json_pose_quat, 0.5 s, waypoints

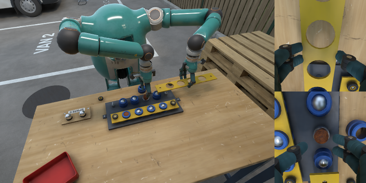R 370 83 930, 0 0 -100, -100 2 0, 41, tips 0 -30 145, 12 28 147, -12 28 147. L 367 320 937, -2 1 -100, 100 0 -2, 52, tips 0 34 145, 12 -35 146, -12 -35 146. Base. Camera 924 -73 1493, -70 14 -70, 24 97 -5
{"right": {"position": [0.370, 0.083, 0.930], "rotation": [0.002, 0.702, -0.712, 0.001], "gripper": 0.041, "thumb": [0.000, -0.030, 0.145], "index": [0.012, 0.028, 0.147], "middle": [-0.012, 0.028, 0.147]}, "left": {"position": [0.367, 0.320, 0.937], "rotation": [0.011, -0.708, -0.706, 0.005], "gripper": 0.052, "thumb": [0.000, 0.034, 0.145], "index": [0.012, -0.035, 0.146], "middle": [-0.012, -0.035, 0.146]}, "base": [0.000, 0.000, 0.000]}

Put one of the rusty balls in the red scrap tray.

{"right": {"position": [0.370, 0.083, 0.907], "rotation": [0.001, 0.702, -0.713, 0.002], "gripper": 0.042, "thumb": [0.000, -0.030, 0.146], "index": [0.012, 0.029, 0.147], "middle": [-0.012, 0.029, 0.147]}, "left": {"position": [0.366, 0.320, 0.938], "gripper": 0.037, "thumb": [0.000, 0.005, 0.136], "index": [0.012, -0.012, 0.140], "middle": [-0.012, -0.012, 0.141]}}
